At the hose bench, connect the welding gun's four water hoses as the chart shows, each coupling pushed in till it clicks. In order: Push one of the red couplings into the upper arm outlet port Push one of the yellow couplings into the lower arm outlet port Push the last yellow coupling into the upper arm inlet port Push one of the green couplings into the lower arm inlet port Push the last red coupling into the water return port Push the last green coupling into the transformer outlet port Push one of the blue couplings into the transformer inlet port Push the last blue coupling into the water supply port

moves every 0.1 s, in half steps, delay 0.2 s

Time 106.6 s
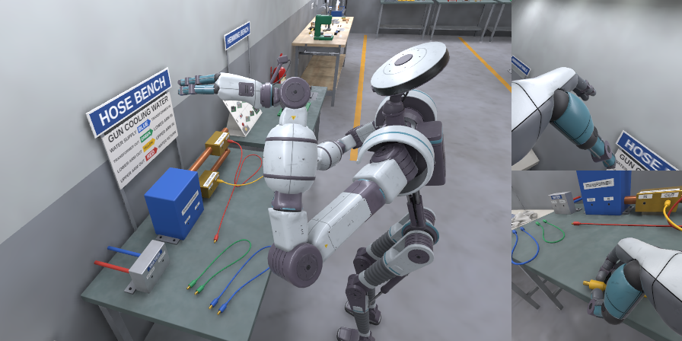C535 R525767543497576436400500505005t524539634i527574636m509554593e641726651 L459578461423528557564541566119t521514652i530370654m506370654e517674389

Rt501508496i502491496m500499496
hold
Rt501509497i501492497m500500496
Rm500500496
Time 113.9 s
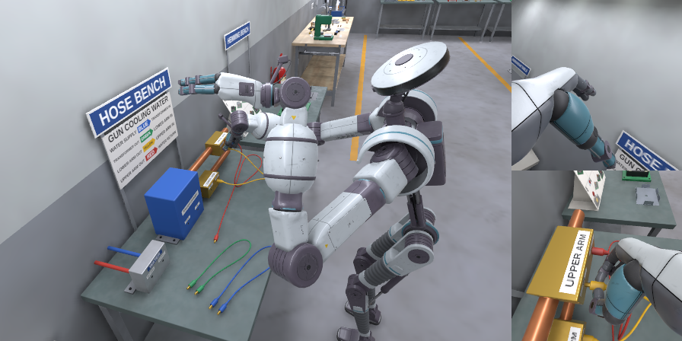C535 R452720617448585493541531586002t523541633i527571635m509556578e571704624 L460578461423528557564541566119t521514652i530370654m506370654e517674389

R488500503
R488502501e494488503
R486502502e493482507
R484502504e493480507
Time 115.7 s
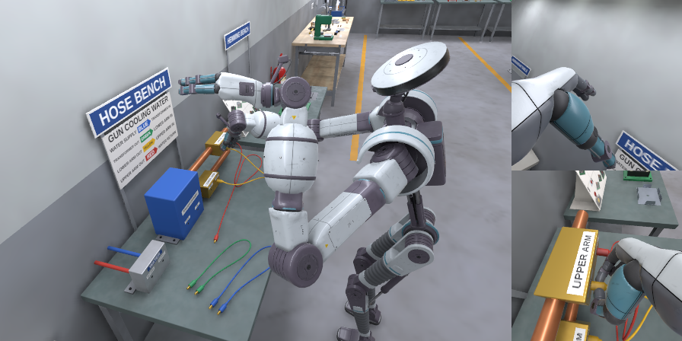C535 R450720618448585493541532586002t521541633i527571635m509556578e570700626 L460578461423528557564541566119t521514652i530370654m506370654e517674389

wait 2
Rt502511495i502490495
R500500500t499500500i500499500
Rt500499500i500501500
R500498500
R508488497t501500499i500500499
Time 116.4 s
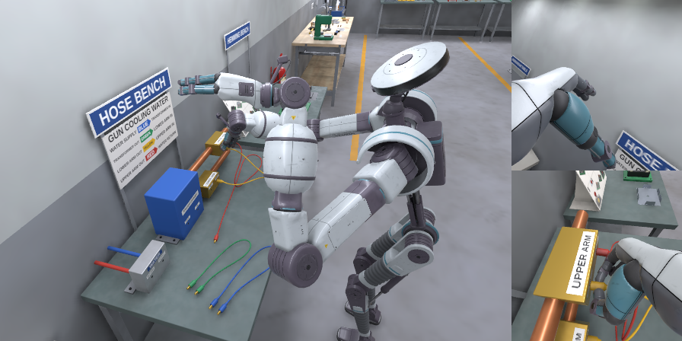C535 R450720618448585493541531586004t521539633i527572636m509556578e570700626 L459578461423528557564541566119t521514652i530370654m506370654e517674389

R517472494t501500499i500500499
R531456490t500496499i499504499m500500501
R543446487t501493501i499510499m500499506e511484527
R550446484t502495500i499508500m500498509e519446556
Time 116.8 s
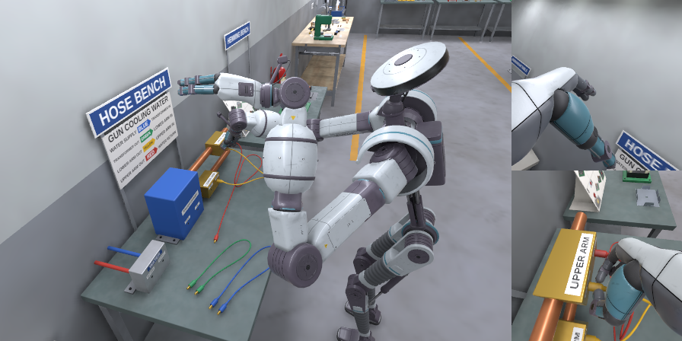C535 R452716617448585493541531586006t522539633i527574635m509556578e571700628 L459578461423528557564541566119t521514652i530370654m506370654e517674389

R554448483t502499501m500498509e525414574
R553454488m500500507e524410570
R545466491m500501505e520428552
R526482495m500501504e512460529
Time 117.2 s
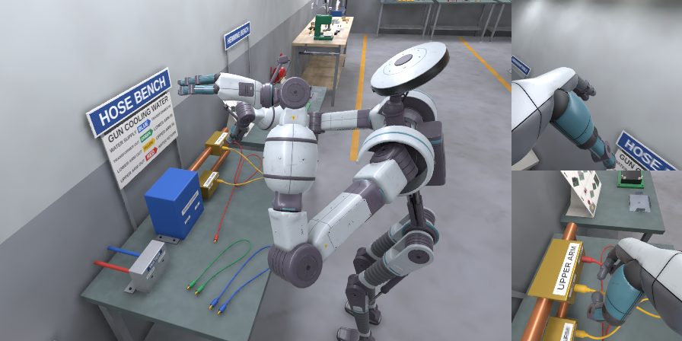C535 R463704613447585494541531586014t524534633i526582635m509553588e575686641 L460577461423528557564541566119t521514652i530370654m506370654e517674389

R508490499498500498500e503482510
R500500498
R498498500
hold
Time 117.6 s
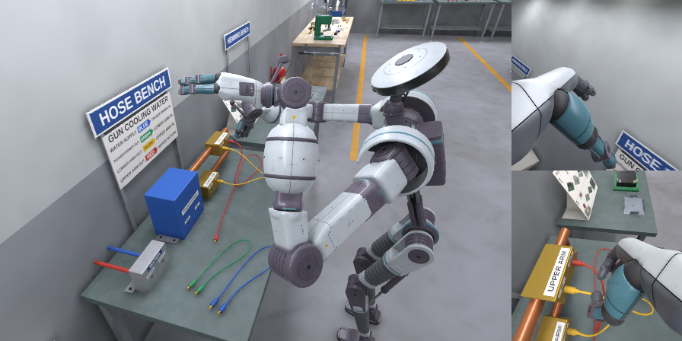C535 R468701612448585494541531586014t524534634i526582635m509554593e577681644 L460578461423528557564541566119t521514652i530370654m506370654e517674389

hold
R510500481502492500500
R519504459506482501500
R529508440508474503500
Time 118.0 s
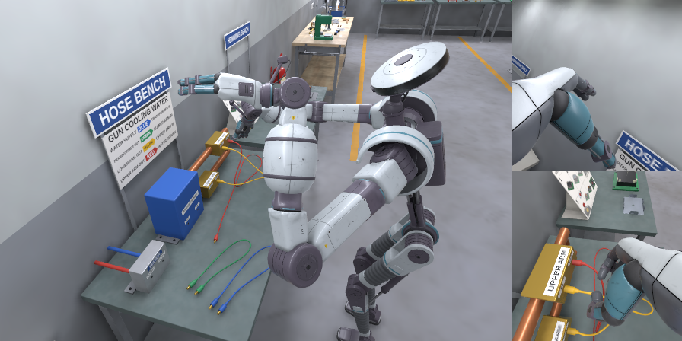C535 R468701612448585493541531586014t524534634i526582635m509554593e577681644 L459578461423528557564541566119t521514652i530370654m506370654e517674389

R536508429510468503500e513506510
R535512423510466503500e513504508
R529516424511464505500e511506507
R521524425509464505500e508512503
